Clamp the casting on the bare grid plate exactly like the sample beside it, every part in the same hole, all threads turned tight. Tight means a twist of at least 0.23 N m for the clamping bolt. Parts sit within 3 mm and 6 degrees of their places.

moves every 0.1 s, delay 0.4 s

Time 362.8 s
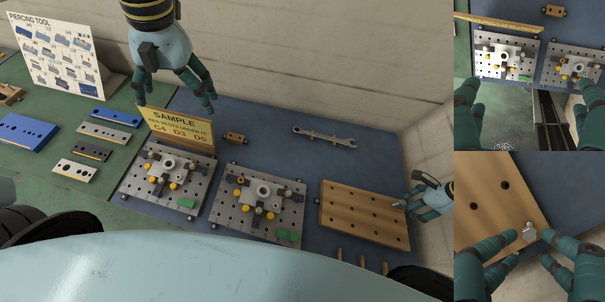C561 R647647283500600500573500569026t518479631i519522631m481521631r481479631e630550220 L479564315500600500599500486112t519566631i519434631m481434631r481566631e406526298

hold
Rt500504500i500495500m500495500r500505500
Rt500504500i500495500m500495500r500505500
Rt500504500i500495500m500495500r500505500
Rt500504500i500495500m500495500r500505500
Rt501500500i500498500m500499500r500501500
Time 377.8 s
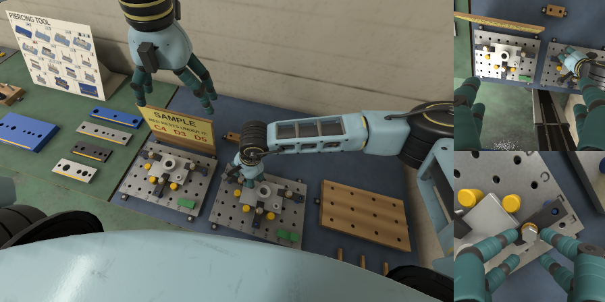C561 R519643306500600500438500579025t518479631i519520631m481520631r481480631e589562290 L479564314500600500599500486112t519566631i519434631m481434631r481566631e407526297

Rt500506500i500495500m500494500r500505500
Ri500490500m500490500r500510500
Rt500506499i500493500m500495500r500505500
Rt500506500m500495500r500505500
Rt500505498i500494498m500495498r500505498
Rt500513495i500481492m500482492r500517492
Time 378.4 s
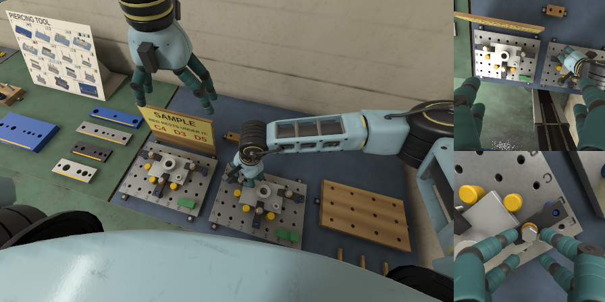C561 R519643306500600500436500577023t518480631i519520631m481520631r481480631e589562290 L479564314500600500599500486112t519566631i519434631m481434631r481566631e407526297

R501500498500504500500t501519489i500470483m500473484r500527484
R502500496500523500500t500519490m500477486r500523486
R504500493500544500500t500518491i500471484m500481489r500519489
R504499490500559500500m500481489r500519489
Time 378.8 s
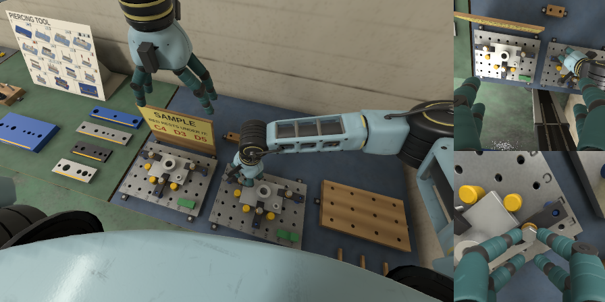C561 R519643306500600500436500577013t518485632i519515631m481512631r481487631e589562290 L479564314500600500599500486112t519566631i519434631m481434631r481566631e407526297

R502499489500564500500t500519491i500470483m500479488r500521488
R500499489500566500500m500479487
R498500489500566500500
R496500490500566500500
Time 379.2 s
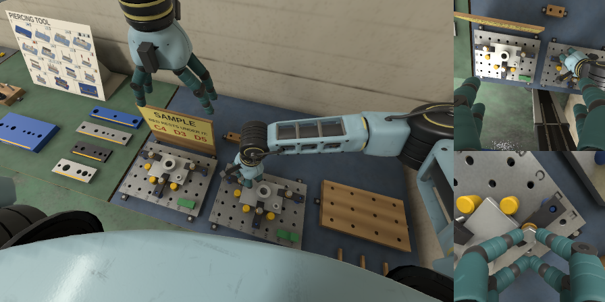C561 R519643305500600500457500590010t518487630i519514631m481505628r481495627e590563290 L479564314500600500599500486112t519566631i519434631m481434631r481566631e407526297

R495499491500566500500i500471484m500480488r500520488
R493499492500566500500
R492499494500566500500
R491500496500566500500
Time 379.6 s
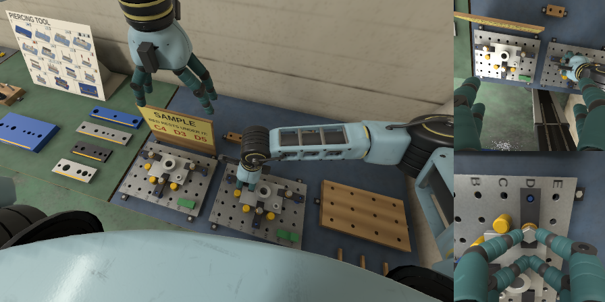C561 R519643302500600500535500594010t518487630i519514631m481505628r481495628e592568287 L479564314500600500599500486112t519566631i519434631m481434631r481566631e407526297

R491500497501566500500t501518492m500481488r500519489
R491500499501566500500
R491499502501566500500
R492499504500566500500
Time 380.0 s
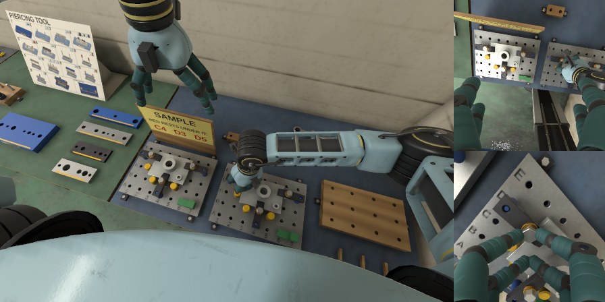C561 R517643299500600500592500538010t518487630i519514631m481505628r481495628e591574286 L479564314500600500599500486112t519566631i519434631m481434631r481566631e407526297

R493500505500566500500e491520492
R495500507500566500500t500518492i500472485m500481489e491520491
R496500508501566500500
R498499508501566500500
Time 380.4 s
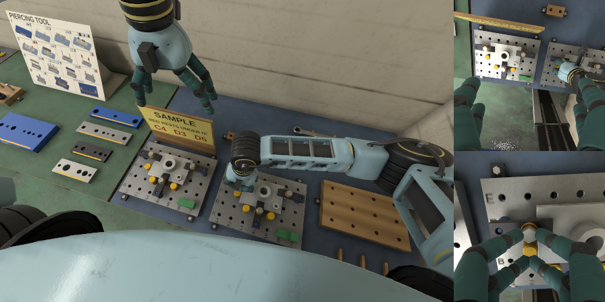C561 R513643299500600500591500458010t519487630i519513631m481505628r481495628e588580284 L479564314500600500599500486112t519566631i519434631m481434631r481566631e407526297

R500499509501566500500
R503500509500566500500
R505500508500566500500
R506500507501565500500t500517493i500473485m500482489r500518490
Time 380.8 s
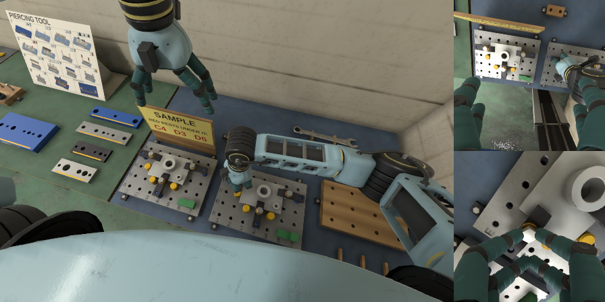C561 R511643302500600499531499405010t518487630i519513631m481505628r481495628e585587281 L479564314500600500599500486112t519566631i519434631m481434631r481566631e407526297

R508500505501565499500
R509500504500566499500
R509500502500562500500
R507500500500543500500t500516493i500474486m500483490r500517490
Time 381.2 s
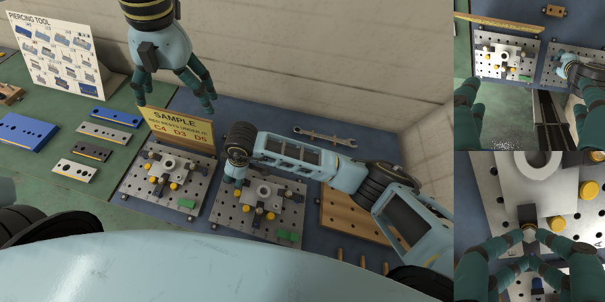C561 R511643305500600499452499413010t518487630i519514631m481505628r481495628e583592277 L479564314500600500599500486112t519566631i519434631m481434631r481566631e407526297

R504499499501521500500
Rm500484491r500516491
hold
R500500499500500500500
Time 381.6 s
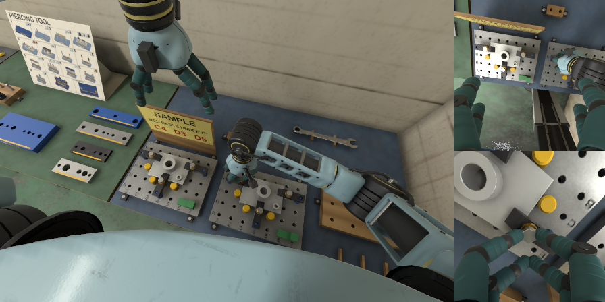C561 R514643308500600499403500474010t518487631i519514631m481505628r481495628e582598273 L479564314500600500599500486112t519566631i519434631m481434631r481566631e407526297

Ri500475487
hold
Rt500512496i500480491m500488494r500512494
Rt500504499i500493498m500496498r500504498
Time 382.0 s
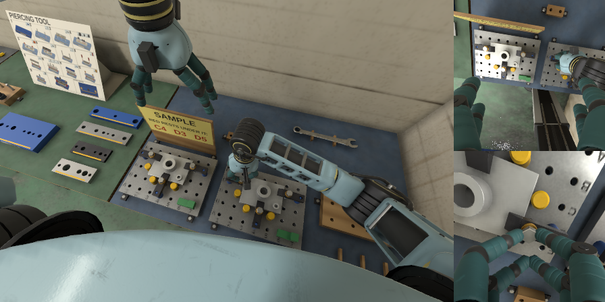C561 R515643308500600500400500493010t518487631i519513631m481505628r481495628e582599271 L479564315500600500599500486112t519566631i519434631m481434631r481566631e407526298

Rt500499500i500501500m500501500r500499500
Rt500497500i500503500m500503500r500497500
R501500499t500495500i500505500m500505500r500495500
Rt500494499i500506499m500510501r500491501
Rt501496500i500504500m500510502r500490502
Rm500509502r500491502
R500499498500496500500
R497499498500477500500m500504501r500496501
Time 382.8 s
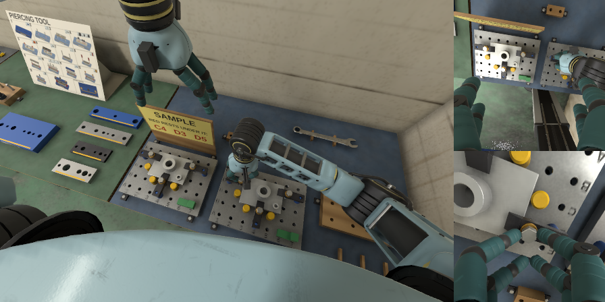C561 R515643308500600500400500493019t518482631i519517631m481509629r481491628e581599271 L479564315500600500599500486112t519566631i519434631m481434631r481566631e407526298

R494499497500456500500
R492499496500442500500
R492500494500437500500
R493500492500435500500
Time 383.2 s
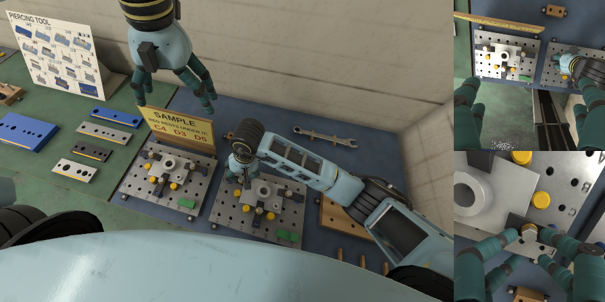C561 R515643308500600500401500489025t519479631i519520631m481519631r481481630e582599271 L479564315500600500599500486112t519566631i519434631m481434631r481566631e407526298

R495500491500435500500
R497499490500435500500
R499499489499435500500
R501499489499435500500
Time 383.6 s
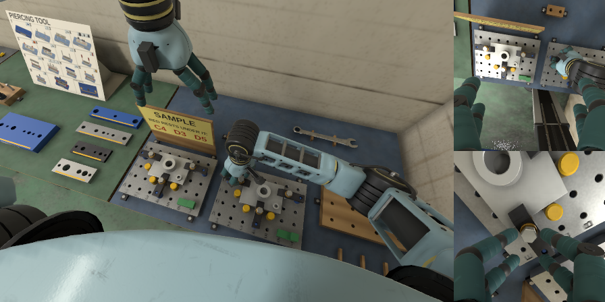C561 R512643306500600500431500428025t519479631i519521631m481520631r481480631e582594276 L479564315500600500599500486112t519566631i519434631m481434631r481566631e407526297

R503499489499435500500
R505499490500435501500
R507499491500435501500
R508500492500435500500
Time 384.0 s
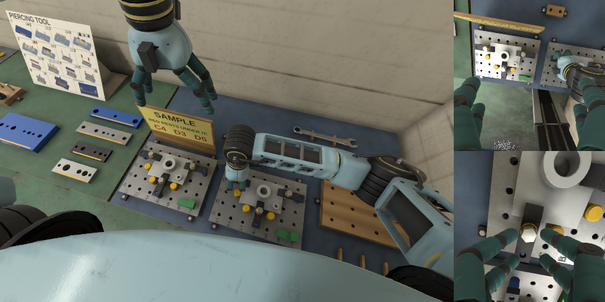C561 R511643303501600500505500400025t519479631i519521631m481520631r481480631e583589280 L479564314500600500599500486112t519566631i519434631m481434631r481566631e407526298

R509500494500435500500
R510499496499435500500
R510499498499435500500
R511499500500435500500
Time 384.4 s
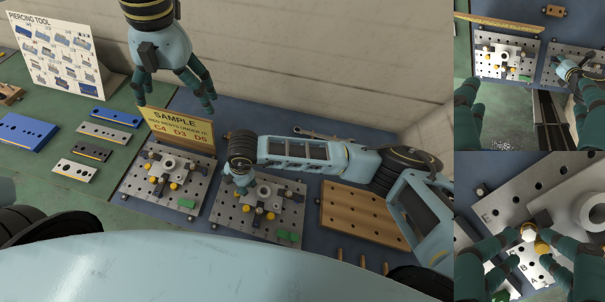C561 R512643300500600500576500435025t519479631i519521631m481520631r481480631e587583283 L479564314500600500599500486112t519566631i519434631m481434631r481566631e407526297

R510500501500435500500
R509499504500435500500
R508500505500436500500
R507499507500436500500
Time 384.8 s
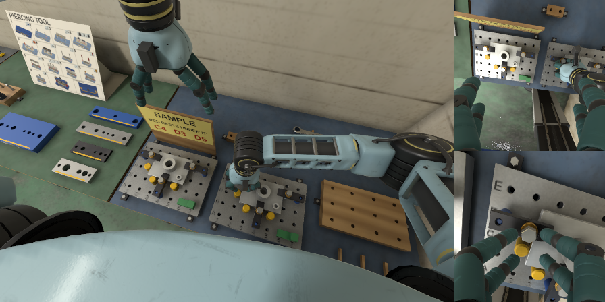C561 R516643299500600500599500510025t519479631i519521631m481520631r481480631e590576285 L479564314500600500599500486112t519566631i519434631m481434631r481566631e407526298

R505500508500435500500
R503499509500435500500
R501499508500435500500
R499499509500435500500
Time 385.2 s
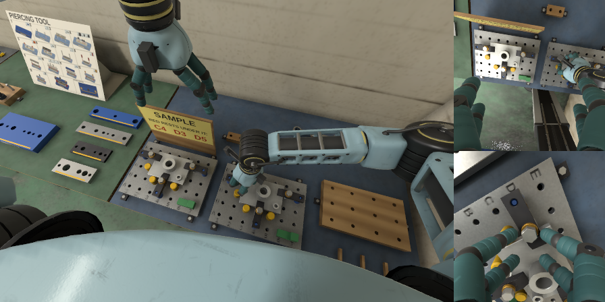C561 R519643300500600500561500579025t519479631i519521631m481520631r481480631e592570287 L479564314500600500599500486112t519566631i519434631m481434631r481566631e407526298

R497499508500438500500
R498500505500457500500
R499500502500479500500
hold
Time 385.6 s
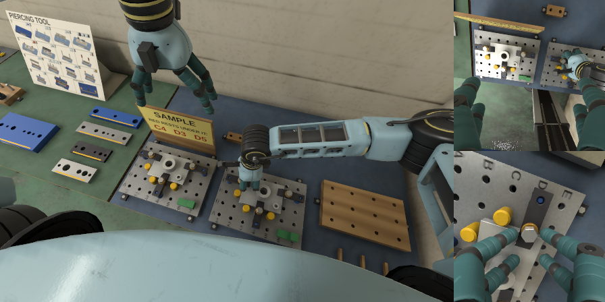C561 R520643304500600500485500599025t519479631i519521631m481520631r481480631e591565289 L479564314500600500599500486112t519566631i519434631m481434631r481566631e407526297

R501499499500499500500
hold
hold
Rt500506500i500495500m500495500r500505500
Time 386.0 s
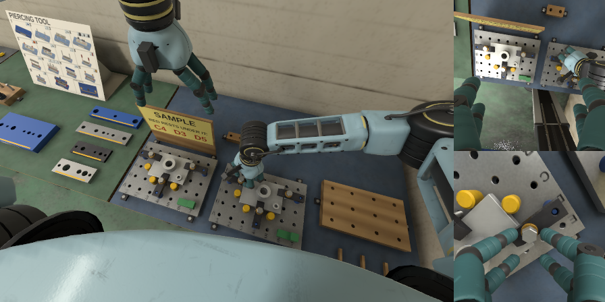C561 R519643306500600500441500581025t519479631i519521631m481520631r481480631e589562290 L479564314500600500599500486112t519566631i519434631m481434631r481566631e407526297

Rt500510500r500510500
Rt500505500i500495500m500495500r500507500
Rt500505500i500495500m500495500
Rt499500500i500499500m500495500r500503500
Rt500502500i500498500m500499500r500501500
Rt500509496i500486494m500489495r500512495
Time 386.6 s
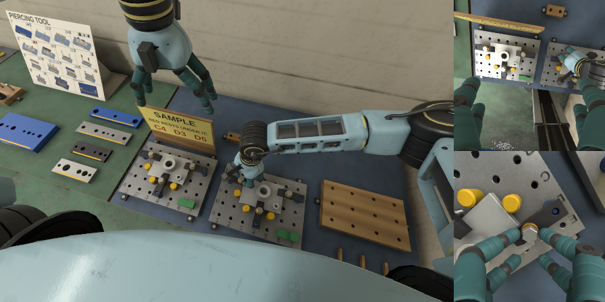C561 R519643306500600500441500581018t519484631i519518631m481518631r481483631e589562290 L479564314500600500599500486112t519566631i519434631m481434631r481566631e407526297

R500500499t500517492i500475488m500479489r500522489
R500500498500504500500t500519490i500472485m500476486r500524486
R502499496500522500500t500517492i500474487m500483490r500517490
R503499493500544500500m500484491
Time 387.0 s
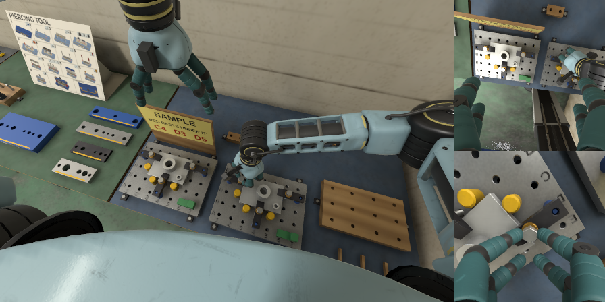C561 R519643306500600500441500581014t518485632i519516632m481513631r481488631e589562290 L479564314500600500599500486112t519566631i519434631m481434631r481566631e407526298

R502499490500559500500r500516491
R501499489500564500500
R499499489500565500500t500516493
R497499490500565500500
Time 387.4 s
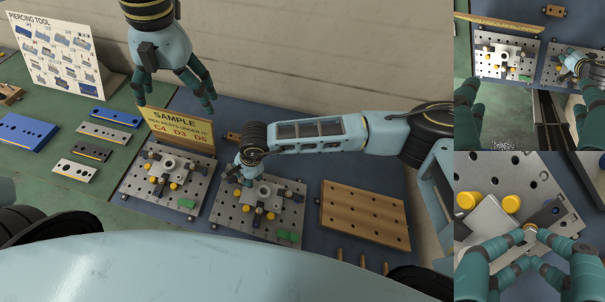C561 R519643305500600500448500585010t519488630i519515631m481506628r481496628e589562290 L479564314500600500599500486112t519566631i519434631m481434631r481566631e407526297

R496499491500565500500
R494499492500565500500
R493499493500565500500i500476488m500485492r500515492
R492500494500566500500
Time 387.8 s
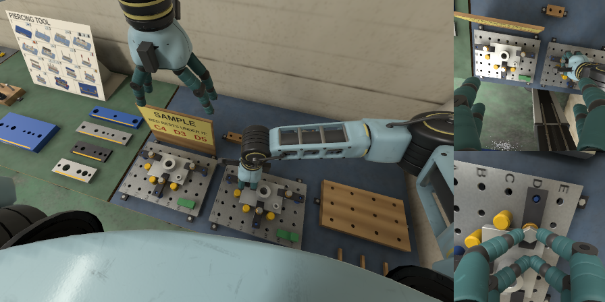C561 R520643302500600500520500598010t519488630i519515631m481506628r481496628e591566288 L479564314500600500599500486112t519566631i519434631m481434631r481566631e407526297

R491500496501566500500
R491499498501565500500
R491499500500565500500t500515493i500477489m500486493r500514492
R492499502500565500500
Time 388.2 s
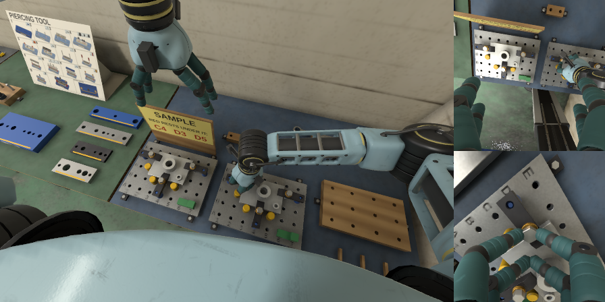C561 R518643299500600499585500553011t519487631i519514631m481506628r481496628e591572286 L479564315500600500599500486112t519566631i519434631m481434631r481566631e407526298

R493499504500565500500e491520492
R494499505501565500500
R495500506501565500500
R497500507501565500500
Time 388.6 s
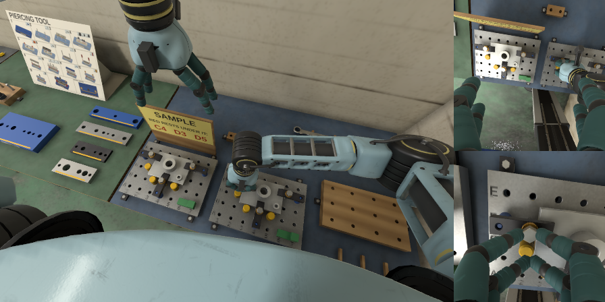C561 R514643299500600500597500475011t518487631i519514631m481506628r481496628e589578285 L479564314500600500599500486112t519566631i519434631m481434631r481566631e407526297

R499499508500565500500
R501499508500566500500
R503499508500566500500
R504500507500565500500
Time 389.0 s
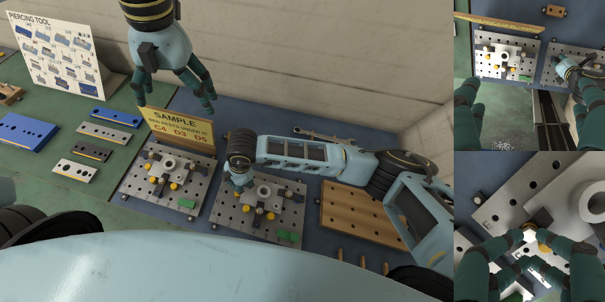C561 R511643301500600500548500412011t518487631i519514631m481506628r481496628e586585282 L479564314500600500599500486112t519566631i519434631m481434631r481566631e407526297

R506500506500565499500
R507500505500565499500
R509499503500565500500
R509499502501561500500
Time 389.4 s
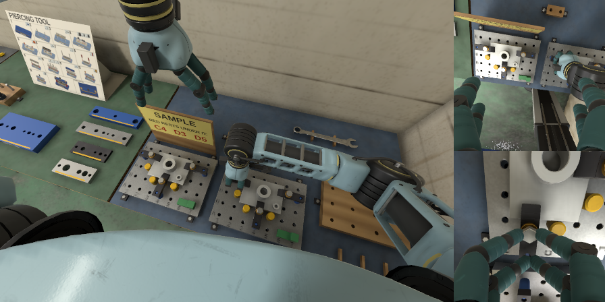C561 R511643304500600500469500405011t518487631i519514631m481506628r481496628e583591278 L479564314500600500599500486112t519566631i519434631m481434631r481566631e407526297

R507499500501543500500i499477488m500485492
Ri499477488
Ri499477488
Rt501516493i499476488r500515492
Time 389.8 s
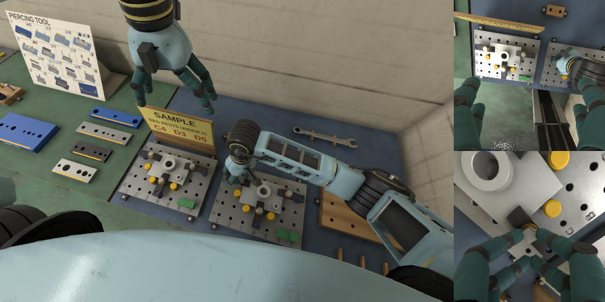C561 R513644307500600499410500457011t518487631i519514631m481506628r481496628e582596274 L479564314500600500599500486112t519566631i519434631m481434631r481566631e407526297

Ri499476488
Ri498476488
Ri498476488
Rt500508497i499488495m500492496r500508496
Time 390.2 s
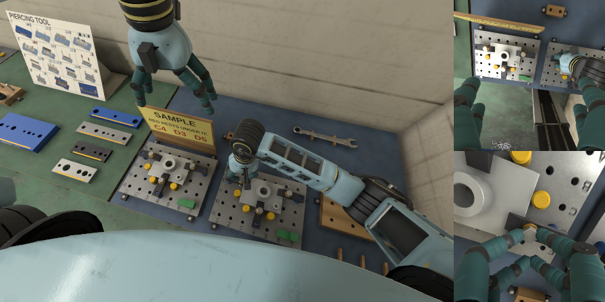C561 R515644308500600500400500493011t518487631i519514631m481506628r481495628e582599271 L479564314500600500599500486112t519566631i519434631m481434631r481566631e407526297

Rt499500500i500501500m500499500r500500499
Rt500498500i500502500m500502500r500498500
Rt500496500i500504500m500504500r500496500
Rt500494500i500506500m500508501r500491501
Rt500494500m500509502r500489502
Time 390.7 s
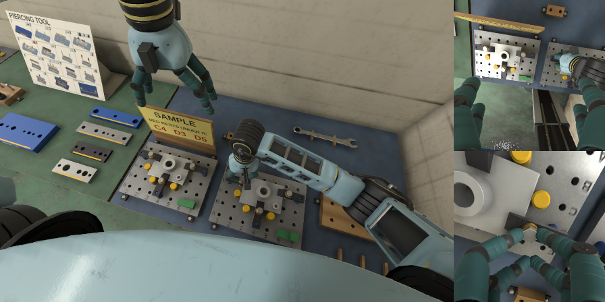C561 R515644308500600500400500493011t519487631i519515631m481507628r481495628e582599271 L479564314500600500599500486112t519566631i519434631m481434631r481566631e407526297

R500500499t500496500i500502500m500509502r500490502
Rt500499500r500493502
R498500499500488500500m500504501
R495499498500467500500m500503501r500497501
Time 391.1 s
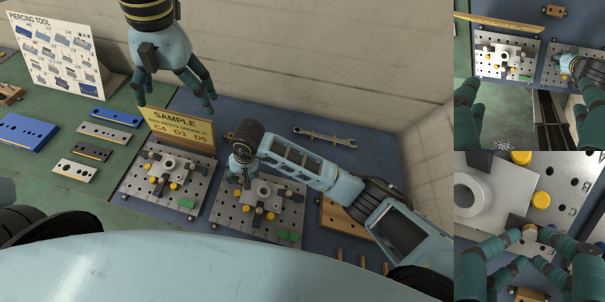C561 R515643308500600500400500493021t519482631i519520631m481512629r481489629e582599271 L479564314500600500599500486112t519566631i519434631m481434631r481566631e407526298

R493499496500448500500
R493499494500438500500
R493500493500435500500
R494499492500435500500
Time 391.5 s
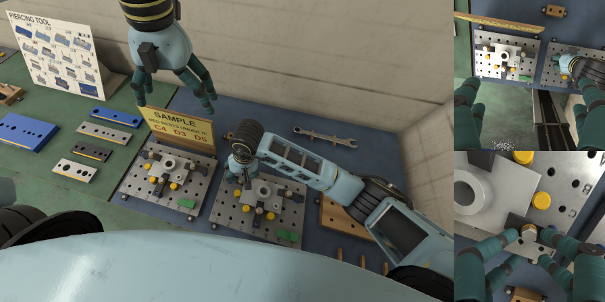C561 R514644308500600500401500484025t519479631i519521631m481519631r481481631e582599272 L479564315500600500599500486112t519566631i519434631m481434631r481566631e407526298

R496499490500435500500
R498499489500435500500
R500500489499435500500
R502500489499435500500
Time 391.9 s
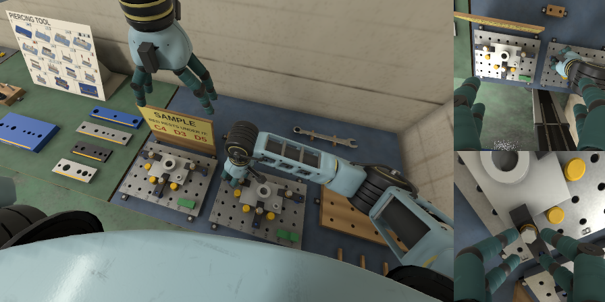C561 R512644306500600500439500421025t519480631i519521631m481520631r481480631e582593276 L479564315500600500599500486112t519566631i519434631m481434631r481566631e407526298

R504499490499435500500
R506499490500435500500
R507499492500435501500
R509500493500435500500
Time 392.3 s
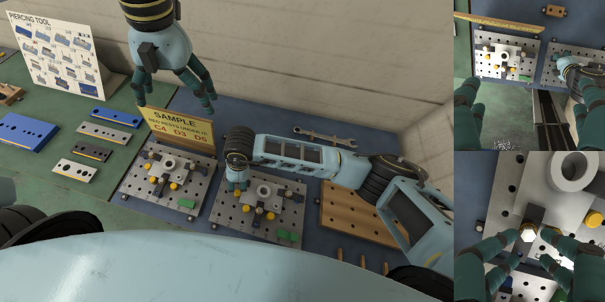C561 R511644302500600500515500401025t519480631i519521631m481520631r481480631e584588281 L479564314500600500599500486112t519566631i519434631m481434631r481566631e407526298

R510499495499435500500
R510499497499435500500
R510499499499435500500
R511500501500435500500
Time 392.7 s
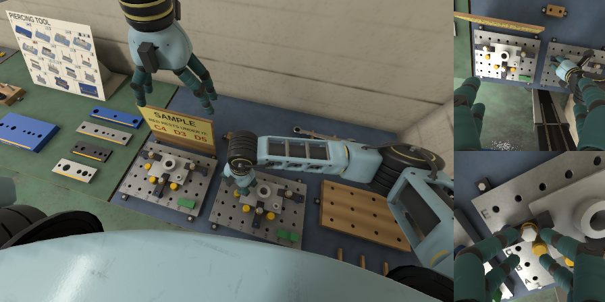C561 R513644299500600500582500443025t519480631i519521631m481520631r481480631e587582284 L479564314500600500599500486112t519566631i519434631m481434631r481566631e407526298

R510500502500435500500
R509499504500435500500
R507499506500435500500
R506499508500435500500
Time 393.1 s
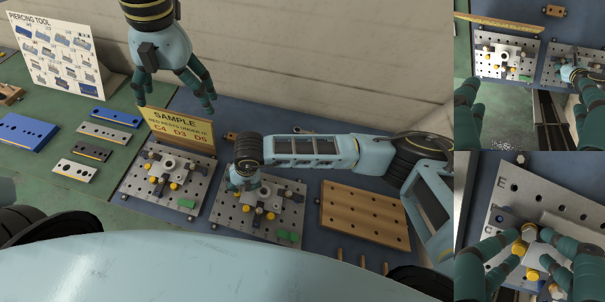C561 R516643299500600500598500520025t519480631i519521631m481520631r481480631e590575286 L479564314500600500599500486112t519566631i519434631m481434631r481566631e407526298

R504500508500435500500
R502500509499435500500
R500499509499435500500
R498499509500435500500
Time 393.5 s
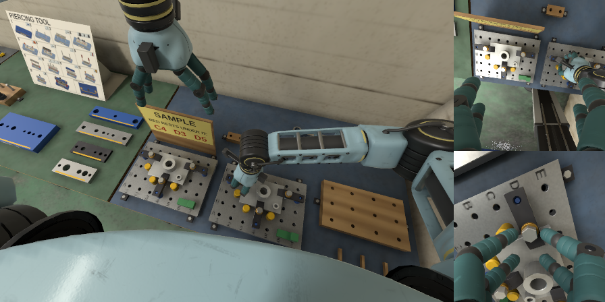C561 R519644301500600500553500585025t519480631i519521631m481520631r481480631e591569287 L479564314500600500599500486112t519566631i519434631m481434631r481566631e407526298

R497499506500447500500
R498500503500468500500
hold
hold
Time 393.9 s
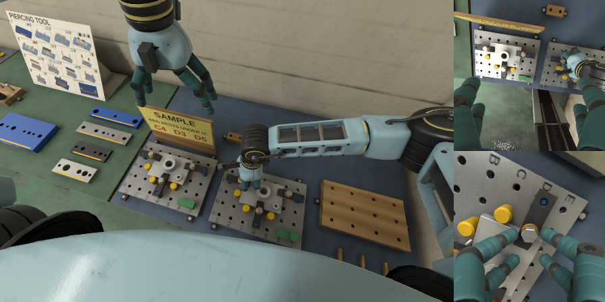C561 R520644304500600500475500597025t519480631i519521631m481520631r481480631e590564289 L479564314500600500599500486112t519566631i519434631m481434631r481566631e407526297

R501499499
hold
Rt500510500i500495500m500495500r500505500
hold
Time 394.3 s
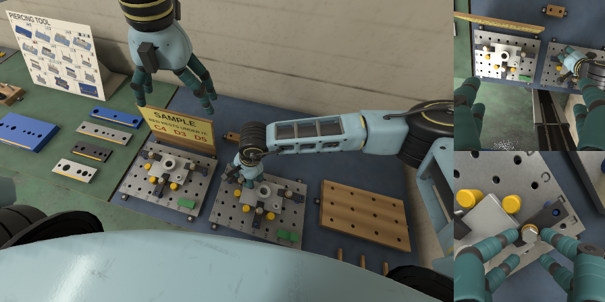C561 R519644306500600500440500580025t519480631i519521631m481520631r481480631e589562290 L479564314500600500599500486112t519566631i519434631m481434631r481566631e407526297

Rt500505500i500495500m500495500r500505500
Ri500495500m500495500r500505500
Ri500499500m500495500r500505500
Rt500506498i500493498m500493498r500507498
Rt500515494i500481492m500483492r500517492
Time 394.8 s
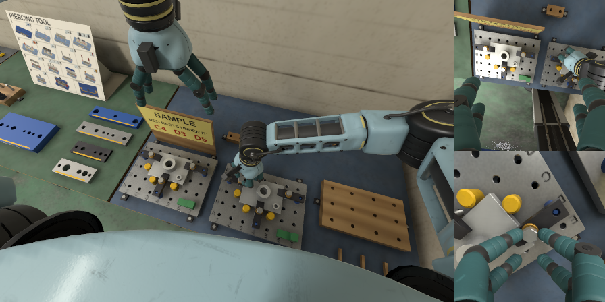C561 R519644306500600500440500580014t519486632i519517631m481517631r481483631e589562290 L479564314500600500599500486112t519566631i519434631m481434631r481566631e407526297

Rt500522489i500471484m500474484r500525484
R501500497500512500500t500519491i500473486m500480488r500520488
R502499495500534500500t500518492i500474487m500484491r500516491
R503499492500553500500t500517493i500475488m500485492r500515492
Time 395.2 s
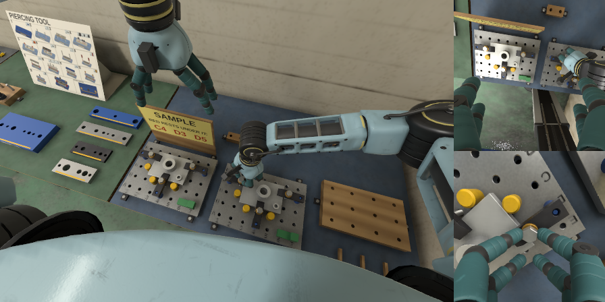C561 R519643306500600500441500580013t519486631i519516631m481511630r481489630e589562290 L479564314500600500599500486112t519566631i519434631m481434631r481566631e407526297

R502499490501562500500m500486492r500514492
R500500489501565500500t500517493i500476489r500514493
R499500489500565500500t500516493i500477489m500487493r500513493
R497500490500565500500i500478490m500488494r500512494
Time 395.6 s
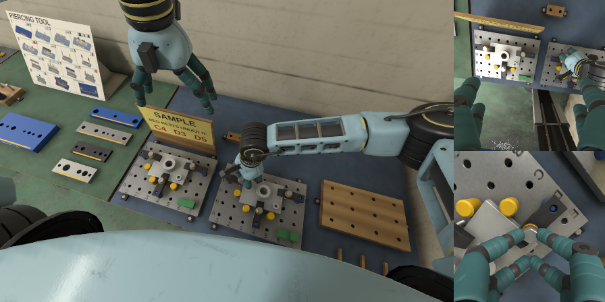C561 R519644305500600500462501592011t519488631i519515631m481505628r481495628e589563290 L479564314500600500599500486112t519566631i519434631m481434631r481566631e407526297

R495500491500565500500t500514494i500479490m500489494r500511494
R494500492500566500500m500490495r500511495
R493500494501566500500i500480491r500510495
R492500495500565500500t500513494
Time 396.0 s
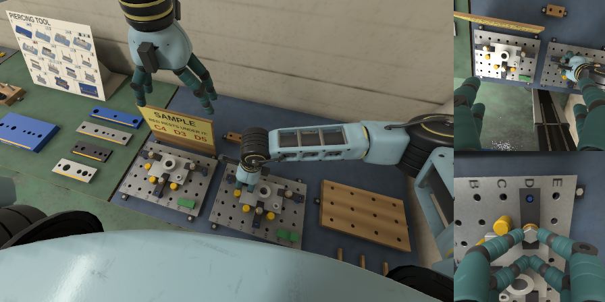C561 R519644301500600500539500592011t518488631i519515631m481505628r481495628e591567288 L479564315500600500599500486112t519566631i519434631m481434631r481566631e407526298

R492500497500565500500t500513495i500481492m500491496r500509496
R492500499500565500500
R492500501501566500500
R492500502501566500500
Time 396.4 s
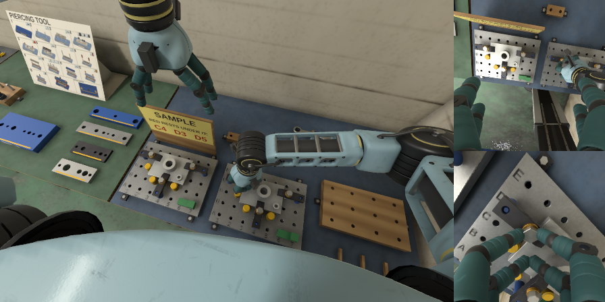C561 R517644299500600500594500535011t518488631i519515631m481506628r481494628e591573286 L479564315500600500599500486112t519566631i519434631m481434631r481566631e407526298

R493500504500565500500
R494500505500565500500t500513495i500483493m500492496r500508496
R496500506500565500500
R498500507500566500500t500512495
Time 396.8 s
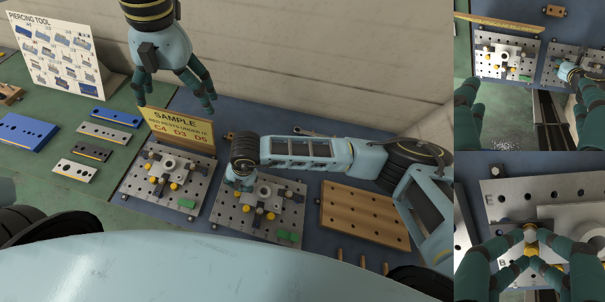C561 R513644299500600500590500456011t518487631i519515631m481506628r481494628e588579284 L479564314500600500599500486112t519566631i519434631m481434631r481566631e407526297

R499500507500566500500
R501500507500565500500e493518489
R503500507500565500500e494518488
R505500506500565500500e495517487
